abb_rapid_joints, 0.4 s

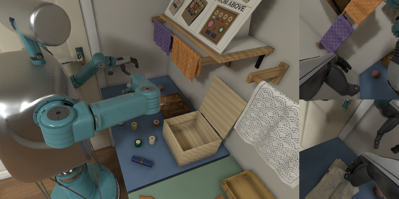R joints 90 2 -109 75 90 -33 -5, 473 128 69, 0 0 -100, 21 98 0, 0, tips 16 46 121, 21 57 125, 4 54 123. L joints 17 22 -10 130 4 -67 22, 541 231 192, 53 -2 -85, -85 3 -53, 52, tips 16 -13 124, 21 -80 125, 4 -81 126. Torso joints 277. Base. Camera 105 -642 807, 41 63 -67, 84 -54 2
T_ROB_R: MoveAbsJ [90.4,1.6,-108.6,74.9,89.8,-32.9,-5.0], vmax, fine, tool0;
T_ROB_R: g_MoveTo 0.0;
T_ROB_R: Set_thumb [15.8,45.5,121.3];
T_ROB_R: Set_index [20.8,57.4,124.6];
T_ROB_R: Set_middle [3.9,53.6,123.1];
T_ROB_L: MoveAbsJ [17.1,21.8,-10.0,130.0,3.7,-66.6,21.7], vmax, fine, tool0;
T_ROB_L: g_MoveTo 52.3;
T_ROB_L: Set_thumb [15.7,-13.2,124.1];
T_ROB_L: Set_index [21.2,-80.4,125.4];
T_ROB_L: Set_middle [4.1,-80.6,125.5];
Set_torso [276.7];
Set_base [0.0,0.0,0.0];

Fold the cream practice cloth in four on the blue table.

T_ROB_R: MoveAbsJ [91.8,1.5,-109.7,75.4,91.4,-32.2,-4.9], vmax, fine, tool0;
T_ROB_R: Set_thumb [20.1,73.2,105.3];
T_ROB_R: Set_index [19.6,34.4,113.4];
T_ROB_R: Set_middle [4.5,45.9,119.0];
T_ROB_L: g_MoveTo 52.0;
T_ROB_L: Set_thumb [15.6,-13.4,124.1];
T_ROB_L: Set_index [21.2,-80.6,125.4];
T_ROB_L: Set_middle [4.1,-80.7,125.5];
Set_base [0.0,0.3,0.0];
